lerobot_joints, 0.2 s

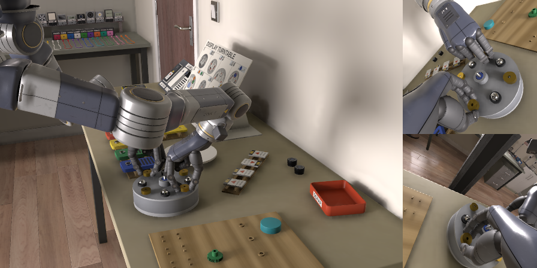R joints 6 73 -88 46 106 -102 -127, 464 -42 65, 0 1 -100, -98 20 0, 15, tips 16 32 124, 24 63 125, 6 61 125, -10 42 56, -22 42 51. L joints 53 34 -104 122 5 -86 52, 380 59 65, 0 -1 -100, -98 19 0, 15, tips 15 -31 124, 24 -62 125, 6 -61 124, -10 -42 56, -22 -41 51. Torso joints 588. Base. Camera 345 -1062 596, 15 92 -36, 99 -17 -2
{"right_j1.pos": 6.1, "right_j2.pos": 73.5, "right_j3.pos": -88.3, "right_j4.pos": 46.1, "right_j5.pos": 106.0, "right_j6.pos": -102.4, "right_j7.pos": -127.4, "right_grip.pos": 16, "right_thumb_x.pos": 16.0, "right_thumb_y.pos": 31.5, "right_thumb_z.pos": 123.8, "right_index_x.pos": 23.8, "right_index_y.pos": 62.7, "right_index_z.pos": 125.4, "right_middle_x.pos": 6.2, "right_middle_y.pos": 60.6, "right_middle_z.pos": 124.6, "right_ring_x.pos": -10.2, "right_ring_y.pos": 42.4, "right_ring_z.pos": 56.0, "right_little_x.pos": -21.9, "right_little_y.pos": 41.9, "right_little_z.pos": 51.1, "left_j1.pos": 52.9, "left_j2.pos": 33.7, "left_j3.pos": -104.1, "left_j4.pos": 121.6, "left_j5.pos": 5.1, "left_j6.pos": -85.6, "left_j7.pos": 51.7, "left_grip.pos": 16, "left_thumb_x.pos": 14.9, "left_thumb_y.pos": -31.3, "left_thumb_z.pos": 123.6, "left_index_x.pos": 24.2, "left_index_y.pos": -62.1, "left_index_z.pos": 125.3, "left_middle_x.pos": 6.3, "left_middle_y.pos": -61.1, "left_middle_z.pos": 124.3, "left_ring_x.pos": -10.1, "left_ring_y.pos": -42.2, "left_ring_z.pos": 56.2, "left_little_x.pos": -21.8, "left_little_y.pos": -41.3, "left_little_z.pos": 51.3, "t1.pos": 588.0, "forward.pos": 0.0, "left.pos": 0.0, "turn_left.pos": 0.0}

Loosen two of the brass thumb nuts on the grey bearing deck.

{"right_j1.pos": 2.1, "right_j2.pos": 74.6, "right_j3.pos": -89.4, "right_j4.pos": 43.6, "right_j5.pos": 103.5, "right_j6.pos": -107.0, "right_j7.pos": -136.9, "right_grip.pos": 0, "right_thumb_x.pos": 16.5, "right_thumb_y.pos": 48.8, "right_thumb_z.pos": 118.0, "right_index_x.pos": 22.2, "right_index_y.pos": 50.8, "right_index_z.pos": 121.4, "right_middle_x.pos": 6.0, "right_middle_y.pos": 54.2, "right_middle_z.pos": 121.9, "right_ring_x.pos": -10.4, "right_ring_y.pos": 42.6, "right_ring_z.pos": 55.7, "right_little_x.pos": -21.4, "right_little_y.pos": 41.8, "right_little_z.pos": 51.1, "left_j1.pos": 46.0, "left_j2.pos": 28.5, "left_j3.pos": -99.7, "left_j4.pos": 120.6, "left_j5.pos": -3.7, "left_j6.pos": -95.2, "left_j7.pos": 59.6, "left_grip.pos": 1, "left_thumb_x.pos": 17.1, "left_thumb_y.pos": -48.5, "left_thumb_z.pos": 117.6, "left_index_x.pos": 21.8, "left_index_y.pos": -52.7, "left_index_z.pos": 122.0, "left_middle_x.pos": 5.9, "left_middle_y.pos": -54.0, "left_middle_z.pos": 121.2, "left_ring_x.pos": -10.1, "left_ring_y.pos": -43.2, "left_ring_z.pos": 55.8, "left_little_x.pos": -21.3, "left_little_y.pos": -41.3, "left_little_z.pos": 51.1, "t1.pos": 588.6, "forward.pos": 0.1, "left.pos": -0.1, "turn_left.pos": 0.0}
